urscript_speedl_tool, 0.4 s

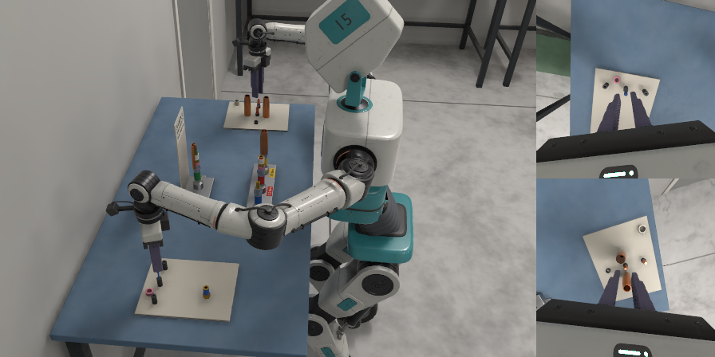R -30 1055 1871, 0 100 0, 48 0 88, 27. L -281 1070 989, 0 100 0, -24 0 97, 24. Base. Camera 2008, 1 62 78, 100 -1 0

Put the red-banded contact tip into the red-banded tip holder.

speedl(in_tool([0.003, -0.001, 0.149, 0.00, 0.00, 0.00]), a=5) # right
rq_move(202) # right
speedl(in_tool([0.000, 0.000, 0.000, 0.00, 0.00, 0.00]), a=5) # left
rq_move(207) # left
set_base([0.000, 0.000, 0.000])
